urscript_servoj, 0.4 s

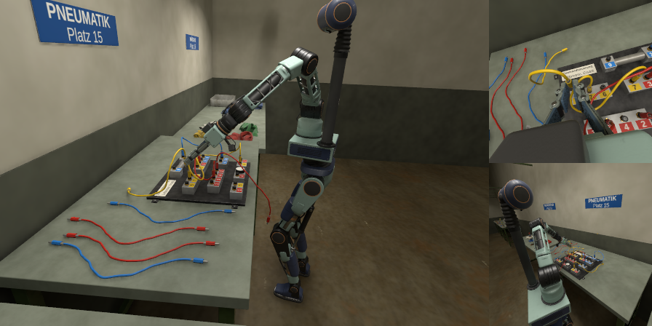R joints -89 46 -27 86 -35 29 83, 392 602 1043, 66 24 -72, 33 -94 -1, 12. Torso joints 416. Base. Camera -185 1445 1445, 35 -86 -38, -92 -39 4
servoj([-1.5611, 0.7968, -0.4723, 1.4931, -0.6054, 0.5028, 1.4424])
rq_move(232)
set_torso([0.416])
set_base([0.000, 0.000, 0.0000])

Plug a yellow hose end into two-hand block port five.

servoj([-1.5851, 0.8940, -0.5112, 1.5087, -0.6147, 0.4149, 1.5250])
rq_move(255)
set_base([0.000, 0.000, -0.0001])
